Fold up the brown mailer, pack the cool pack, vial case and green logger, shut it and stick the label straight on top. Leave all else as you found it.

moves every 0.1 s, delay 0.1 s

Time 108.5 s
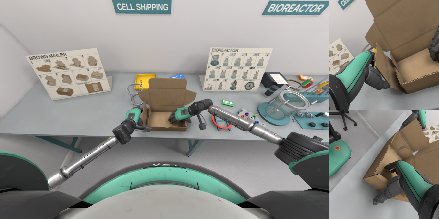C556 R527655332506599515400506501096t515487623i521607624m504612624r488607622l472602604e599581266 L469641331514592536506536407060t514491624i520415625m504416625r487415622l473415610e403590232 E500554

Rt500504501m502480503 L508496497517498506500e518510482
Ri499499500m502480503 L507498498515505506500i501500500
Ri499498501 L507499500512512505500t502500500
Rt501503501i499498501m501482503 L505500501510516504500
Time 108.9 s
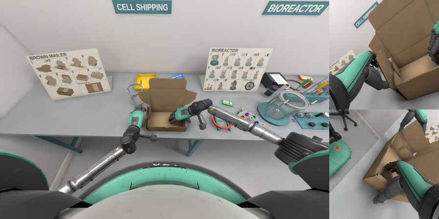C556 R527655332506599515400506501096t515489623i521608623m505606624r488607622l472602604e599581266 L472639331509582556499557418060t514491624i521415626m504416625r487415622l473415610e409594225 E500554

L504499502509517504500
L505499502507517504500
Rt500504500m500485503 L505500503505517504500t499500500
L505500504504518504500
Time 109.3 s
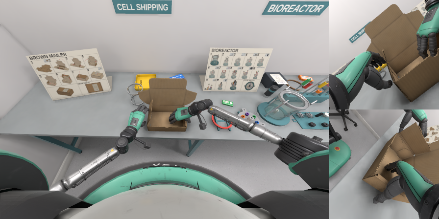C556 R527655332506599515400506501096t515489623i521606624m505605625r488607622l472602603e599581266 L475638332519576563476565428060t516490624i521416625m504416625r487415622l473415610e405591226 E500554

Rt500503500m500486503 L505500505503519505500
Rm500487503 L505500505503519505500e486489519
L506501505503518505500i501500500l500501500e481483529
Rm500488503 L506501505503518505500l500498499e479477539
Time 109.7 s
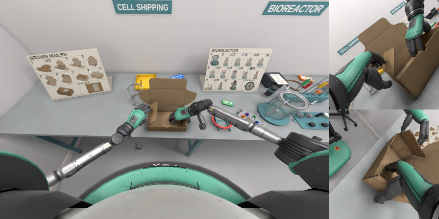C556 R527655332506599515400506501096t515491623i521606624m505604625r488607622l472602603e599581267 L477638333530574560453566441060t515490624i520416625m504416625r487415622l473415610e400587232 E500554

Rt501502501m500489503 L505501504503518506500
L504502504504518507500
Rm499490503 L504502503504518507500
L504502503504518507500
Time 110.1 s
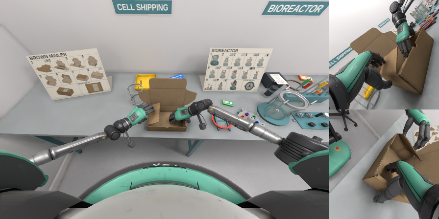C556 R527655332506599515400506500096t516492623i521606624m505604626r488607622l472603603e599581266 L479639334538574556434564460060t515490624i521415625m504416625r487415622l474417611e392577249 E500554

Rt500501500m499490502 L504503502504517507500i501501501e498474538
Rm499491502 L504503501505517508500e501474536
L503503502506517509500e504476533
Rm500492502 L504504501506516509500i501502500e507477531
